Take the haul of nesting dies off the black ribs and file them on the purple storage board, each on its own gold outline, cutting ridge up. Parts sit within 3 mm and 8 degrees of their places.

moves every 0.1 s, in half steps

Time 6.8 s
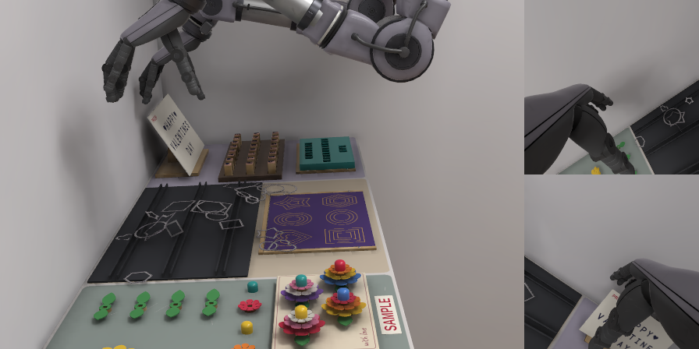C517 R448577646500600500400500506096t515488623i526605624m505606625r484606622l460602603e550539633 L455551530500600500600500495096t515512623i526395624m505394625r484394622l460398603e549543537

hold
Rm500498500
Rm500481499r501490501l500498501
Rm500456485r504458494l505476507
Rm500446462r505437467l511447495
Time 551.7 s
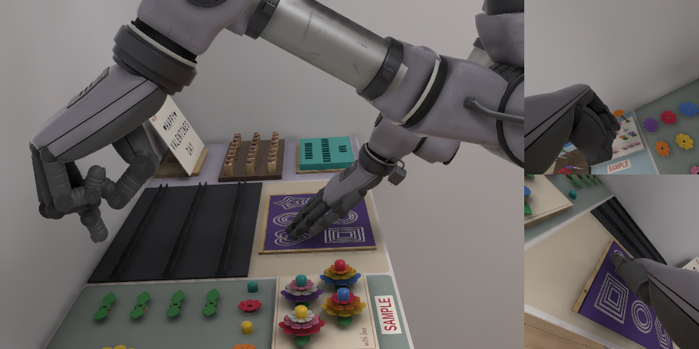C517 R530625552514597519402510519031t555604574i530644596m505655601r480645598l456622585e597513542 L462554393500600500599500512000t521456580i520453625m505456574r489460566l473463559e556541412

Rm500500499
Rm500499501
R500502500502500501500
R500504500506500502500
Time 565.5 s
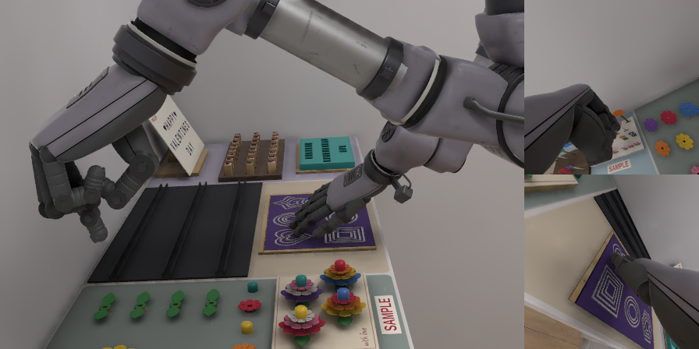C517 R531626556513592538402505520030t555604574i530644596m505653602r480645598l456622585e596515540 L462554393500600500599500512000t521456580i520453625m505456574r489460566l473463559e556541412

R504500501i500498502
hold
Ri500498503
R502502501i500498503
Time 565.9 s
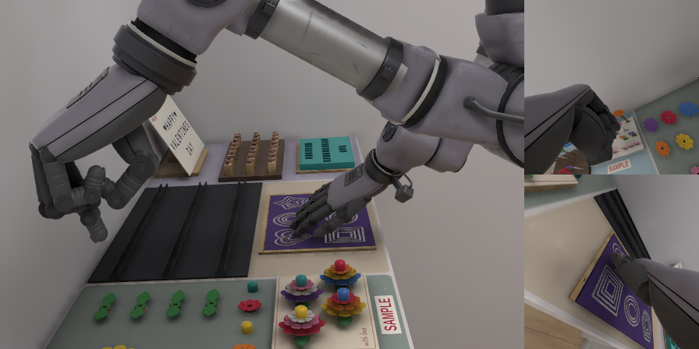C517 R532626556513592538402505520029t555604574i530643597m505653602r480645598l456622585e596515540 L462554393500600500599500512000t521456580i520453625m505456574r489460566l473463559e556541412

hold
Ri500498502
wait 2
R499502502
R497502503
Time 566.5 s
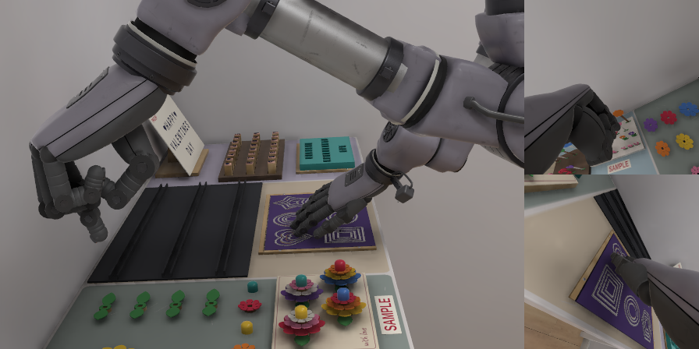C517 R532626556512592538402505519029t555604574i530643597m505653602r480645598l456622585e596515540 L462554393500600500599500512000t521456580i520453625m505456574r489460566l473463559e556541412

R497500503
R496500505
R496502505
R496502505
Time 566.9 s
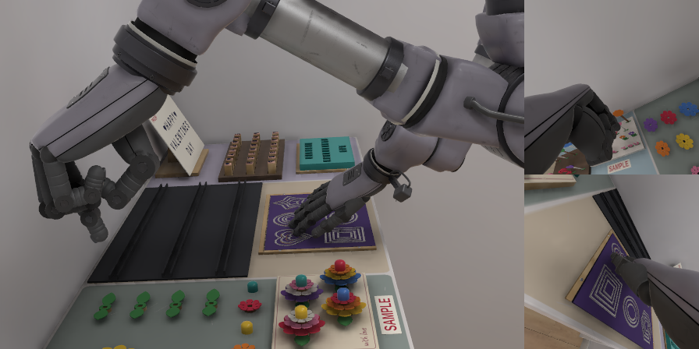C517 R531626557512592538402505519029t555604574i530643598m505653602r480645598l456622585e596515541 L462554393500600500599500512000t521456580i520453625m505456574r489460566l473463559e556541412

R497502503i500499501
hold
R496502501
hold
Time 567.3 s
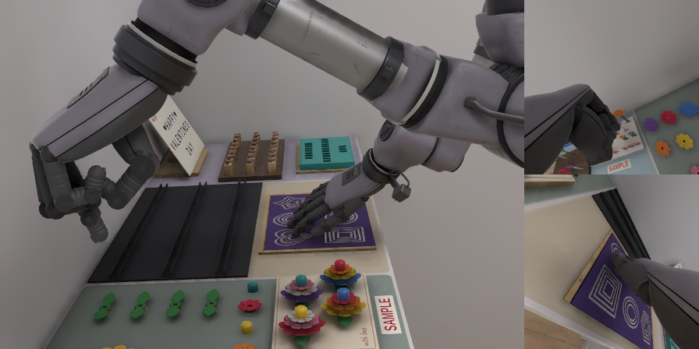C517 R531626557512592538402505519029t555604574i530642598m505653602r480645598l456622585e596515541 L462554393500600500599500512000t521456580i520453625m505456574r489460566l473463559e556541412

hold
R496502499i500501500
hold
R496502501i500500499
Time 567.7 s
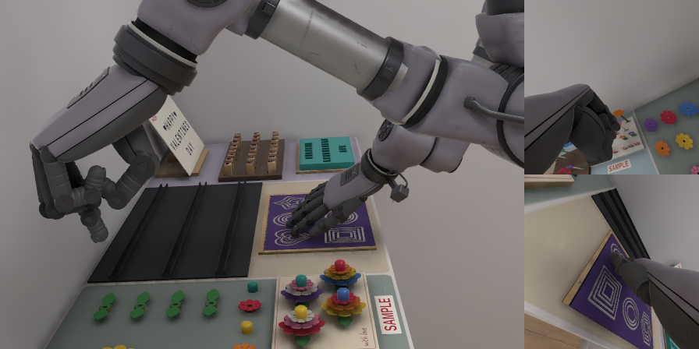C517 R530626557512592538402505519029t555604574i530643598m505653602r480645598l456622585e596515541 L462554393500600500599500512000t521456580i520453625m505456574r489460566l473463559e556541412

R496502499i500498502
R496502499i500499500
Ri500501499
hold
hold
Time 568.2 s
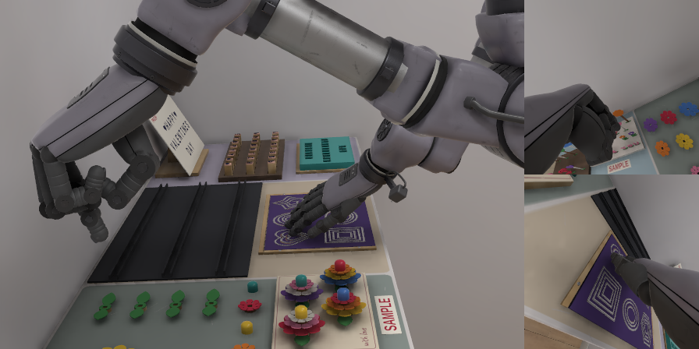C517 R530626557512592538402505520029t555604574i530643597m505653602r480645598l456622585e595516541 L462554393500600500599500512000t521456580i520453625m505456574r489460566l473463559e556541412

Ri500501499
R502500499
hold
R502502499
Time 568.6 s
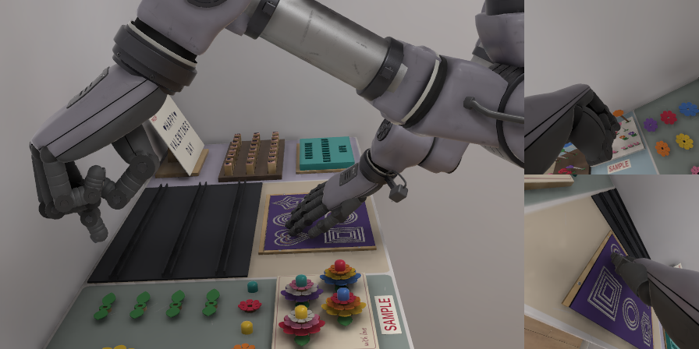C517 R530626557513592538402505520030t555604574i530644596m505653602r480645598l456622585e596515540 L462554393500600500599500512000t521456580i520453625m505456574r489460566l473463559e556541412

R503502497
R503500497i500499500
R503500497
R501500496i500499501
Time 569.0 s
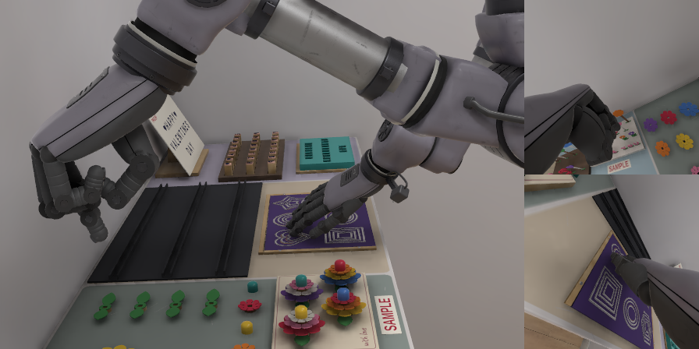C517 R530626556513592538402506520030t555604574i530644596m505653602r480645598l456622585e596515540 L462554393500600500599500512000t521456580i520453625m505456574r489460566l473463559e556541412

R501500496i499500500
R499500496
R499502496i500499502
R497502495
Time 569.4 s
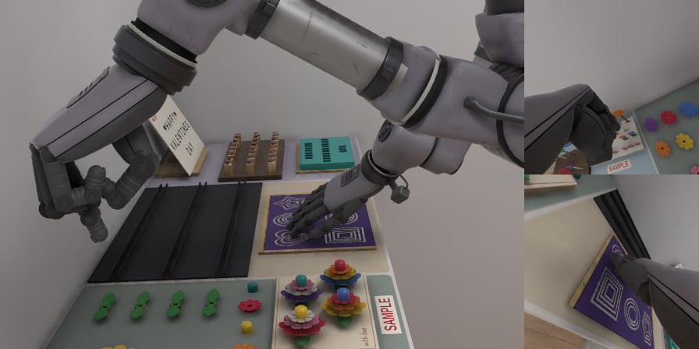C517 R530626555513592538402506520030t555604574i530644596m505653602r480645598l456622585e596515539 L462554393500600500599500512000t521456580i520453625m505456574r489460566l473463559e556541412

R497500495i500498502
R498500493
hold
R499502498i500499502
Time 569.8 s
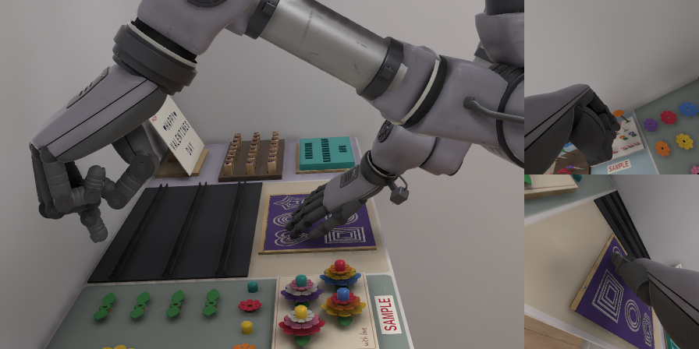C517 R530626554513592538402505520029t555604574i530642597m505653602r480645598l456622585e596516538 L462554393500600500599500512000t521456580i520453625m505456574r489460566l473463559e556541412

R499502498
Ri500499501
R499502498i499500500
R499502498
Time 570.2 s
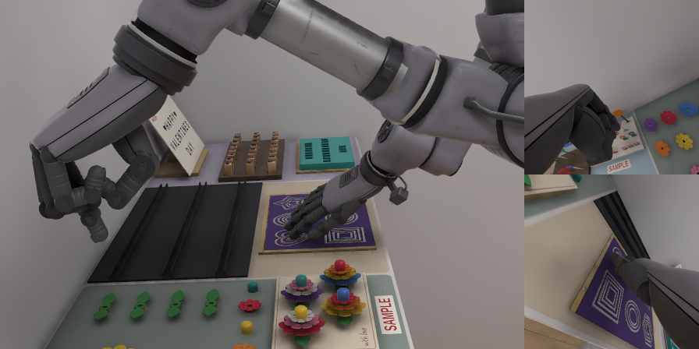C517 R529626554512592538402505520029t555604574i530642598m505653602r480645598l456622585e596516538 L462554393500600500599500512000t521456580i520453625m505456574r489460566l473463559e556541412

R497502497i500501499
hold
R497502497
hold
R499500498
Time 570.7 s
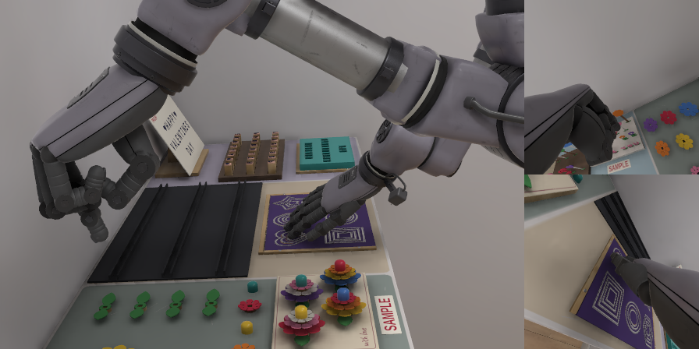C517 R529626554513592538402505520029t555604574i530643597m505653602r480645598l456622585e595516538 L462554393500600500599500512000t521456580i520453625m505456574r489460566l473463559e556541412

R497500497
hold
hold
R500502500
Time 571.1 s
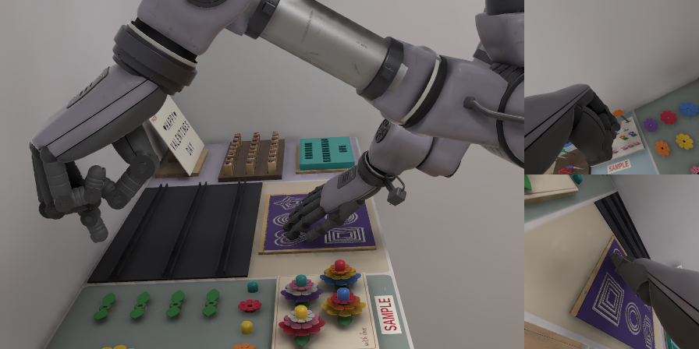C517 R529626553513592538402505520029t555604574i530643597m505653602r480645598l456622585e595516537 L462554393500600500599500512000t521456580i520453625m505456574r489460566l473463559e556541412

hold
hold
R502500501
R504500501i500500499
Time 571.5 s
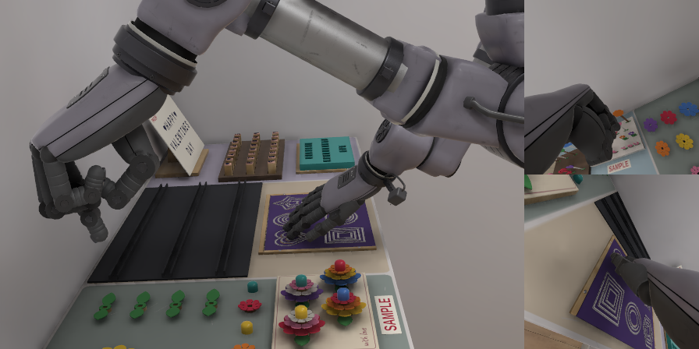C517 R529626553513592538402505520029t555604574i530643597m505653602r480645598l456622585e595516537 L462554393500600500599500512000t521456580i520453625m505456574r489460566l473463559e556541412

R504500501
R505500504
Ri500500501
R503500503
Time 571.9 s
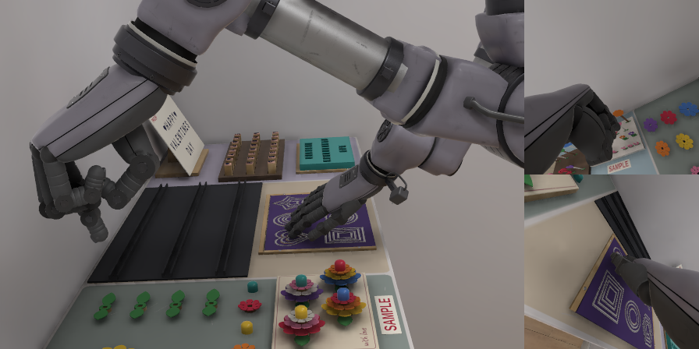C517 R530625554513592538402506520030t555604574i530644596m505653602r480645598l456622585e596516538 L462554393500600500599500512000t521456580i520453625m505456574r489460566l473463559e556541412

R501500502
R503500505
R503500505
R503502505
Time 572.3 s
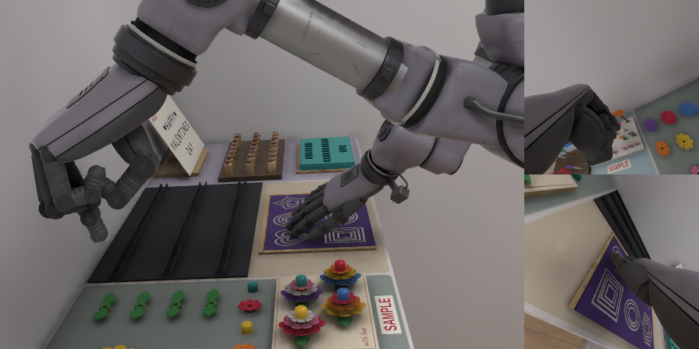C517 R530625555513592538402506520030t555604574i530644596m505653602r480645598l456622585e596515539 L462554393500600500599500512000t521456580i520453625m505456574r489460566l473463559e556541412

R501502504
R499500504
R499500504
R501500504
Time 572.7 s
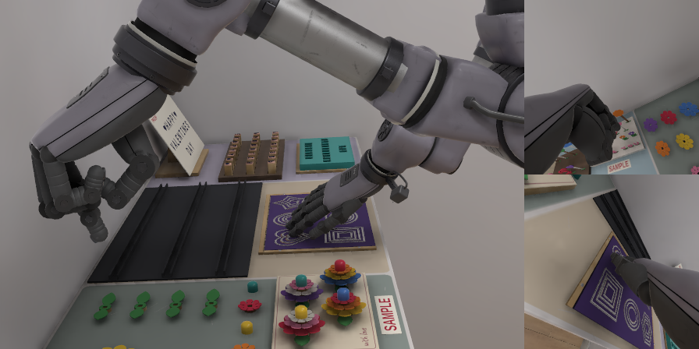C517 R530626556513592538402506519030t555604574i530644596m505653602r480645598l456622585e596515539 L462554393500600500599500512000t521456580i520453625m505456574r489460566l473463559e556541412

R501500504
R501500504
hold
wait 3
R498502499
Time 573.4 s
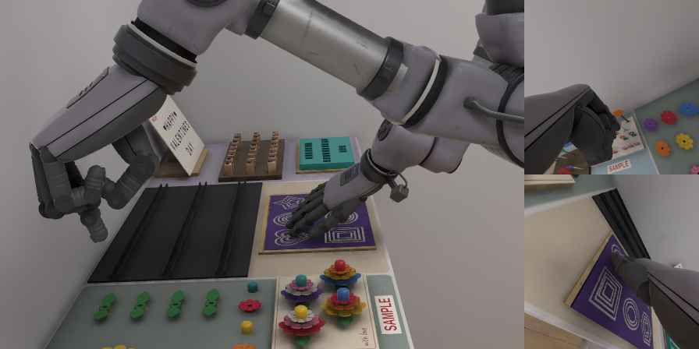C517 R530625556513592538402506520030t555604574i530644596m505653602r480645598l456622585e596515540 L462554393500600500599500512000t521456580i520453625m505456574r489460566l473463559e556541412

hold
R498500499i500499500
R498500499
R496500499i500499501
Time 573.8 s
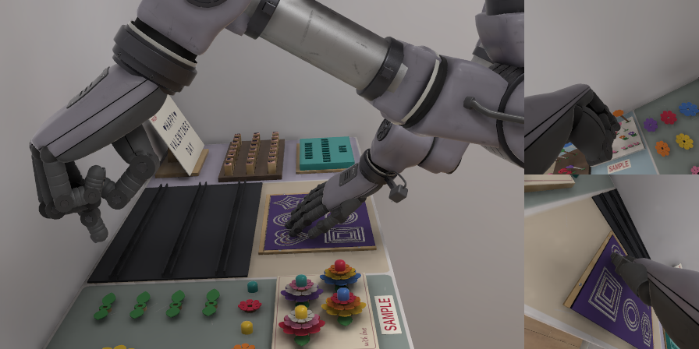C517 R530626556513592538402506520029t555604574i530643596m505653602r480645598l456622585e596516540 L462554393500600500599500512000t521456580i520453625m505456574r489460566l473463559e556541412

Ri500498502
R498500499
R498502499
R498502499i500498502
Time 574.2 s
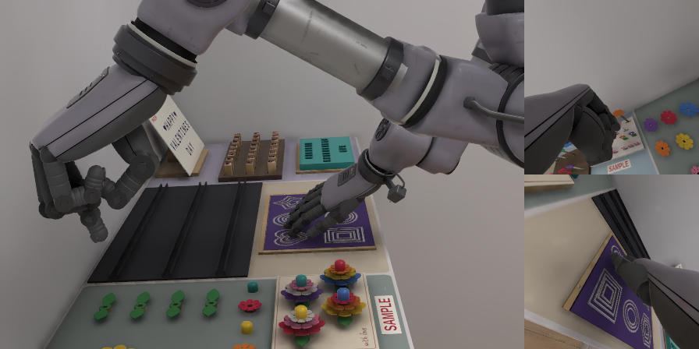C517 R529626556513592538402505520029t555604574i530642598m505653602r480645598l456622585e595516540 L462554393500600500599500512000t521456580i520453625m505456574r489460566l473463559e556541412

hold
hold
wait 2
R499500502
Ri500499501
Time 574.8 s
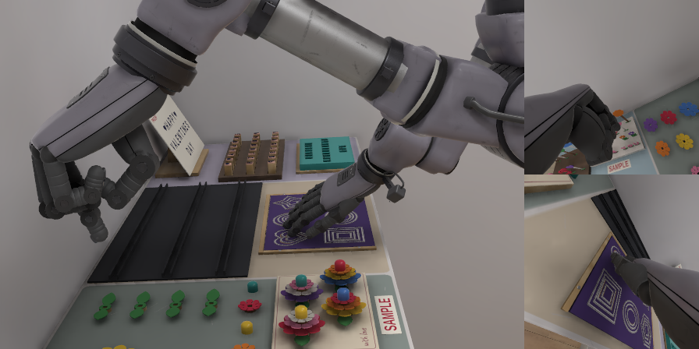C517 R529625556512592538402505520028t555604574i530641598m505653602r480645598l456622585e595516540 L462554393500600500599500512000t521456580i520453625m505456574r489460566l473463559e556541412

hold
Ri500500501
hold
Ri500500501
Ri500502499
Ri500502498
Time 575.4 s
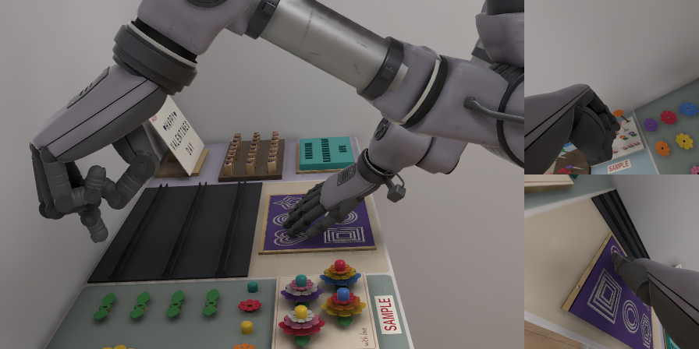C517 R529625556512592538402505519029t555604574i530643598m505653602r480645598l456622585e595516540 L462554393500600500599500512000t521456580i520453625m505456574r489460566l473463559e556541412

hold
Ri500502498
hold
Ri500500499
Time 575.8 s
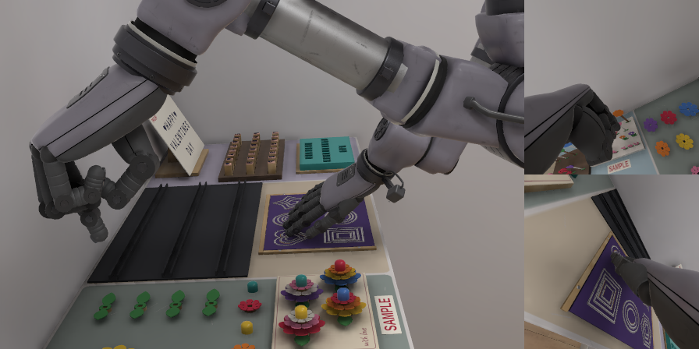C517 R529625556513592538402506520030t555604574i530645596m505653602r480645598l456622585e595516540 L462554393500600500599500512000t521456580i520453625m505456574r489460566l473463559e556541412

R499500502i500500499
Ri500499501
R499500502
R499500502
hold
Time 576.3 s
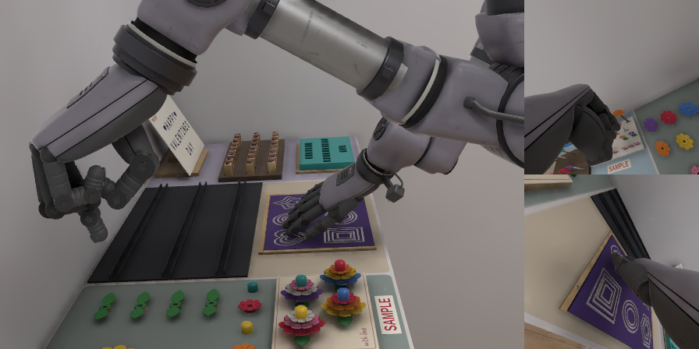C517 R529625557513592538402506520030t555604574i530644596m505653602r480645598l456622585e595516540 L462554393500600500599500512000t521456580i520453625m505456574r489460566l473463559e556541412

R499500502
Ri500499501
R498500499
R498500499
R498500499
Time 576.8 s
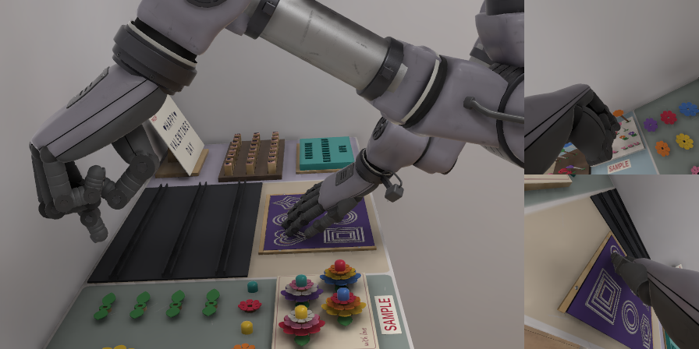C517 R528625557513592538402506520029t555604574i530643597m505653602r480645598l456622585e595516540 L462554393500600500599500512000t521456580i520453625m505456574r489460566l473463559e556541412

R498500499
R496500499
hold
hold
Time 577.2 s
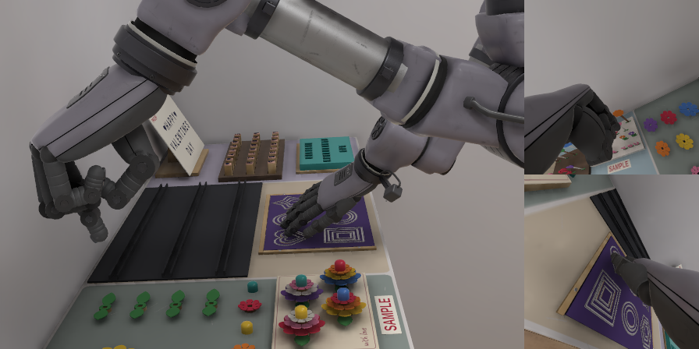C517 R528625557513592538402506520029t555604574i530643597m505653602r480645598l456622585e595516540 L462554393500600500599500512000t521456580i520453625m505456574r489460566l473463559e556541412

hold
R502500501
R502498501
R502496501
R502492501
R502482501
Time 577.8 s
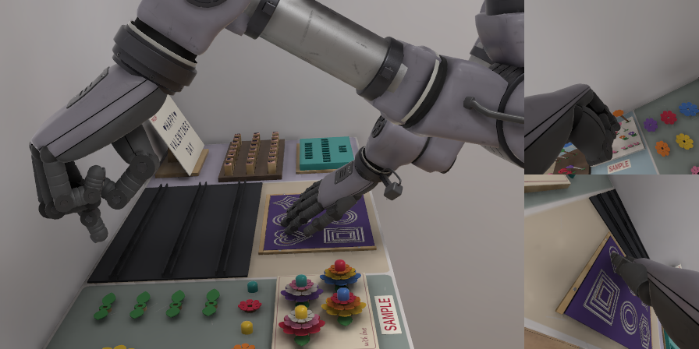C517 R528624557513592538402506520029t555604574i530643597m505653602r480645598l456622585e596515540 L462554393500600500599500512000t521456580i520453625m505456574r489460566l473463559e556541412

R502472501
R502460499
R504448499
R504444499
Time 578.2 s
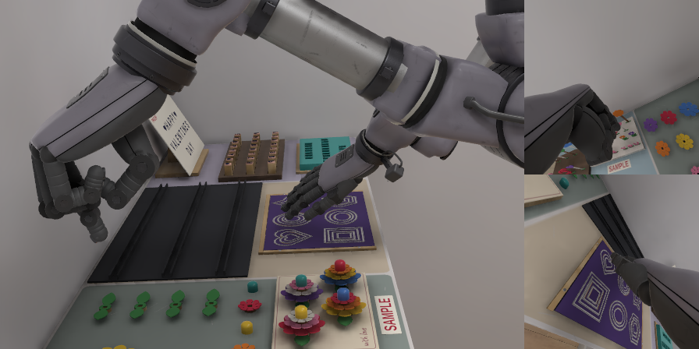C517 R529616557513592538402506520029t555604574i530643597m505653602r480645598l456622585e601510539 L462554393500600500599500512000t521456580i520453625m505456574r489460566l473463559e556541412

R504448501
R502468501
R502490501500500500500
hold
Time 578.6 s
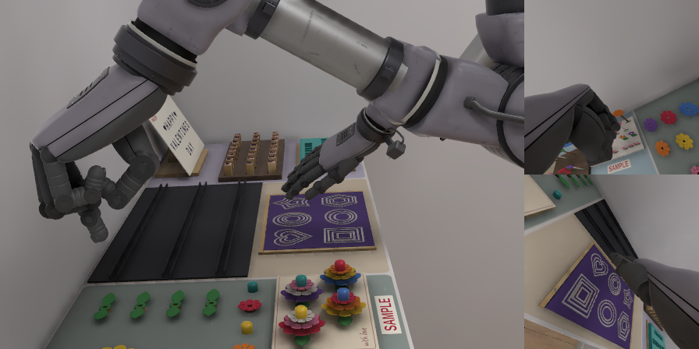C517 R529608557513592537402506520029t555604574i530643597m505653602r480645598l456622585e604506538 L462554393500600500599500512000t521456580i520453625m505456574r489460566l473463559e556541412

hold
R500500500
Rt510493504i499496505m500493507r500499501
Rt523468520i498484515m500458523r502480515l502492507
Rt514439538i497474521m500411510r507429519l509460519
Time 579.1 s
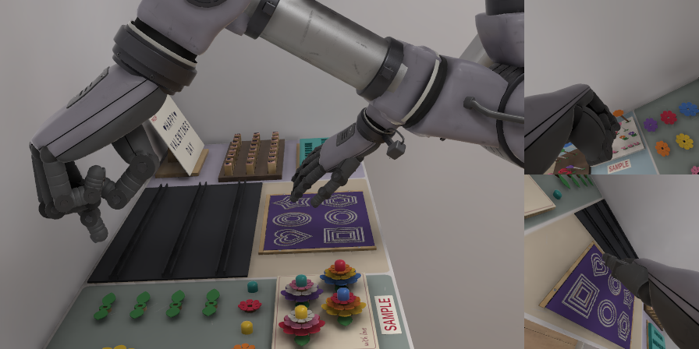C517 R529608557513592538402506520028t573585586i529632608m505624622r481630610l457616591e604506538 L462554393500600500599500512000t521456580i520453625m505456574r489460566l473463559e556541412

Rt480416545i497474518m500407470r508403485l516426501
Rt440416530i497478513m500440453r506426450l514430467
Rt446445511l507461460
Rt469472498m500496489
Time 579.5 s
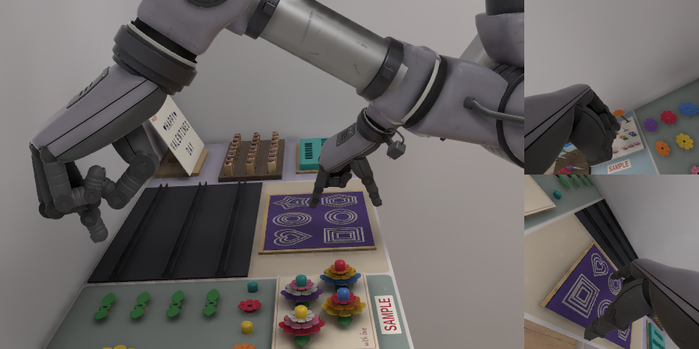C517 R529608557513592538402506520065t521494625i526605624m505543579r489540569l473538566e604506538 L462554393500600500599500512000t521456580i520453625m505456574r489460566l473463559e556541412

Rt489490497m500499494r500500495
R500498500r500500498l500500495
R500490500m500500497
R500482500499502502500
